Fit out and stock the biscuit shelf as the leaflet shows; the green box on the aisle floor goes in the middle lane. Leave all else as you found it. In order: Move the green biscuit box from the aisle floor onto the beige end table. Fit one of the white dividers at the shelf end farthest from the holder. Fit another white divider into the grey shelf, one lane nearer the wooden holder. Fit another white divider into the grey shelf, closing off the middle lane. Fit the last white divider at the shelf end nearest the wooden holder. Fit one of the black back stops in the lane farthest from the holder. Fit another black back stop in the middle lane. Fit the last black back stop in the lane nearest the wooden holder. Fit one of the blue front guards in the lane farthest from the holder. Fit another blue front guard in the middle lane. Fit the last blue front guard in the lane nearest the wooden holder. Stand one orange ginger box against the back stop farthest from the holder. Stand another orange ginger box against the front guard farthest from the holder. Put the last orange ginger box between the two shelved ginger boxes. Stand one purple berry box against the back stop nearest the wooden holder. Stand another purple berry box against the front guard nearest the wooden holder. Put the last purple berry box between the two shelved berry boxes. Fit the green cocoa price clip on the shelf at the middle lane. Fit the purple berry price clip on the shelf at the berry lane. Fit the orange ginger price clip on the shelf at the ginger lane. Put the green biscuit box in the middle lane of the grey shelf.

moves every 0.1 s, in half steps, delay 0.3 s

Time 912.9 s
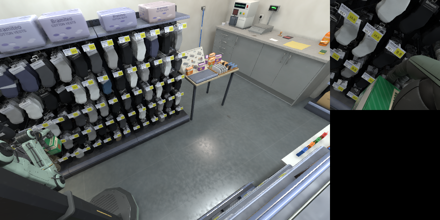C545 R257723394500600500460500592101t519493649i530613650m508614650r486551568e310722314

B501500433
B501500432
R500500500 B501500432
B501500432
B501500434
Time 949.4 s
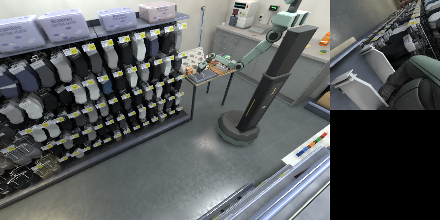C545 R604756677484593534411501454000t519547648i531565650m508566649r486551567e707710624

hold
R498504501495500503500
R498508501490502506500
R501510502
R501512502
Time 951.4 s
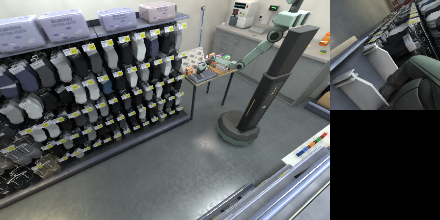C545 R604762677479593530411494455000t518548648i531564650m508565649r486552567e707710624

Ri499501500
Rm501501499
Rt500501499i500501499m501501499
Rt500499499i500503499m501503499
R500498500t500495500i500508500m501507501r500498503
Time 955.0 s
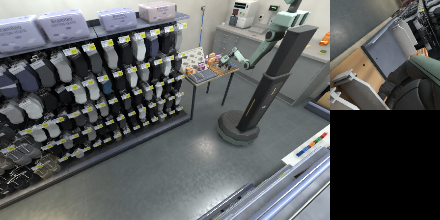C545 R689761715484593534411501455010t520540648i531570650m509569650r486548580e739715630

Rt499500500i500495500m499500500
Rt500505498i499499499m499497498
Rt501515495i498495498m499492496r500500497
Rt503525491i498492496m499488494r500500496
R500496500t503526490i498490496m499487494
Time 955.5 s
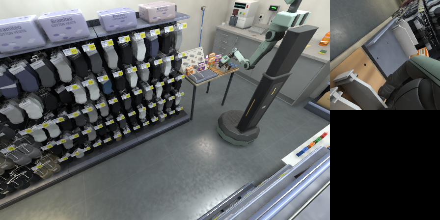C545 R689761715484593534411501455002t519543649i531565650m509564651r486548580e739715630

R500482500i498489495r500500497
R498464501r500500497
R491448496r500500497
R477440488r500501497
R443454476m498487493r500501497
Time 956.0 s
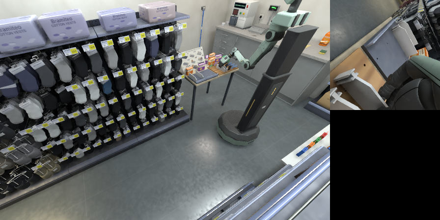C545 R689760715484593534411501455000t519546648i531564649m508564650r486548576e739715630

R410476464
R393494455r500501497
R389504453
R389508453
R389508453r500501498
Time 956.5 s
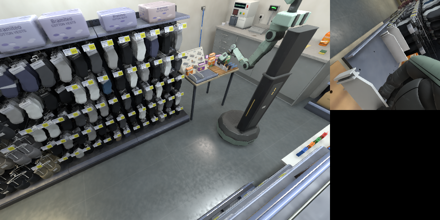C545 R677748710484593534411501455000t519546648i531564649m507564650r486549571e735715629

R389508453
R390510454
R405522459
R425532469
R456530482
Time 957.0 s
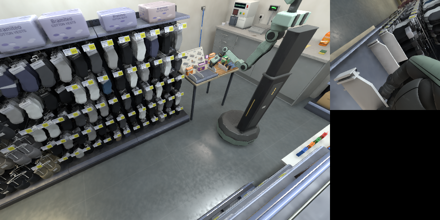C545 R647750697485593534411502455000t519546648i531564649m507564650r486551568e725715625

R484524493
R497514499
hold
hold
hold
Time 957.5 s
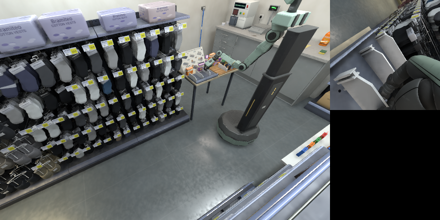C545 R630756690484593534411501455000t519546648i531564649m507564650r486551567e719714624

R502506499502494503500
R501512497503490505500
R499512498501492502500
R500512500
R500512500
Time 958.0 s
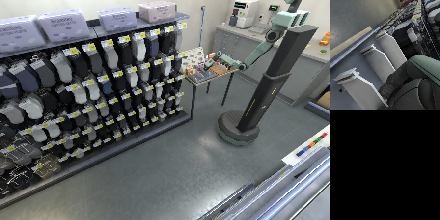C545 R630757690482592534412500453000t519546648i531564649m507564650r486551567e719714624

R500512500t502524491r500501500
R500506500
hold
hold
hold
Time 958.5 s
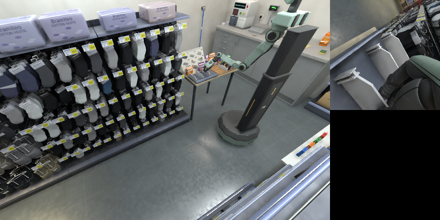C545 R630761690480592534413500450000t519546648i531564649m507564650r486551567e720714624

R500510500t504536483i496483492m499481489r500499501
R500520500t506545475i495478489m499476485
R502534499t506546474i495478489
R502546499
R503550501t508546474r500501499
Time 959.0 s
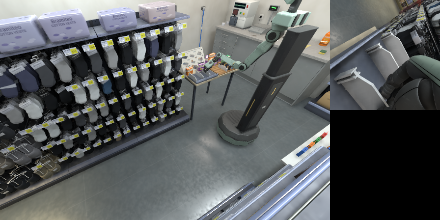C545 R629761690480592534413500450000t519546648i531564649m508563650r486552568e720714624

hold
R498532501
R498514501t506536482i497483492m499482490
R499506503t502513496i499494498m500493497
R499500503t499500500i501500500m501500500
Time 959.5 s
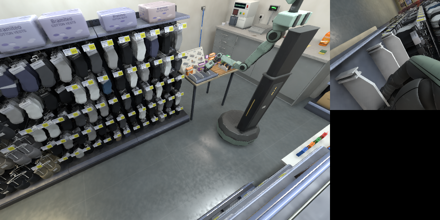C545 R630762690479591535413499450000t518547648i529564649m508563649r486552567e720714624

R499498503t500499500i501501500m501500500
Rm500500499
Rt500500499i500500499m499501499
Rt500498499i500502499m500503499
Rt500495500i501507500m500508500r500498504
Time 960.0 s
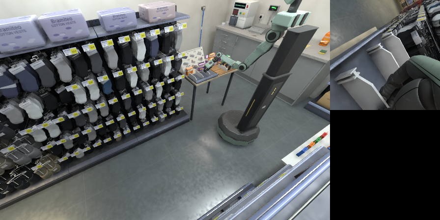C545 R630762690480592534413500450002t518544649i529566649m508565650r486552567e720714624

R500488500t501494500i501509501m500508500r500499506
R500470500t501497501i501506501m500505501r500499506
R504456502i501501501r500499507
R512446504r500499506
R536454518r500498505
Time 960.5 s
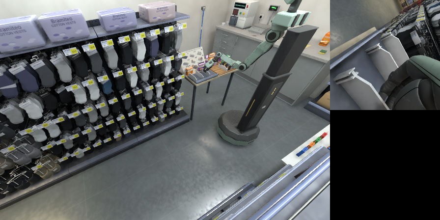C545 R630760690480592534413500450015t519539648i530574649m508573649r486551572e720714624

R573474535500502500500r500499503
R602492548
R613500555497502499500
R617502558
R617504558499502498500
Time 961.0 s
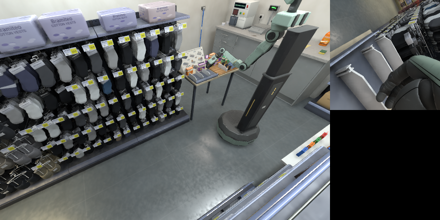C545 R641749695480592534413500451015t519539649i531573650m508573650r486549579e722714626

R616504556499504498500
R616502556
R616502556
R613504555499502498500
R594512546
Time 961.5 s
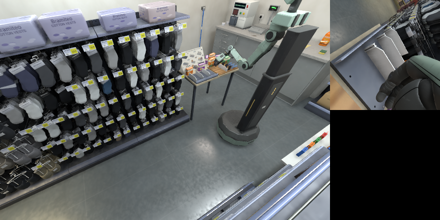C545 R673750710481592533412499452015t519539649i531573650m508573650r486549579e733715630

R560518529
R530518515500502496500
hold
hold
hold
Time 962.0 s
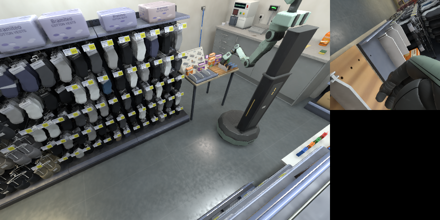C545 R697752722481593533412498453015t519539649i531573650m508573650r486549579e741712637

hold
R500524500
R500544500t500502500i500498500m500498500
R500540500t500505500i500495500m500495500
R500524500t500505500i500494500m500495500
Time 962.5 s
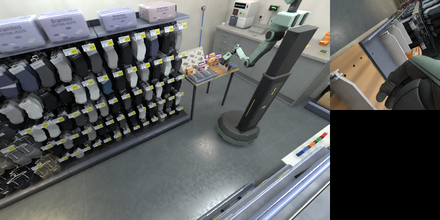C545 R697753722482593533411500454015t519539649i531573650m508573650r486549579e741712637

R500512500t500505500i500494500m500494500
Rt500505500i500494500m500494500
Rt500505500i500494500m500494500
Rt501505498i499497498m500498498
Rt502515494i498494496m500495496r500500497
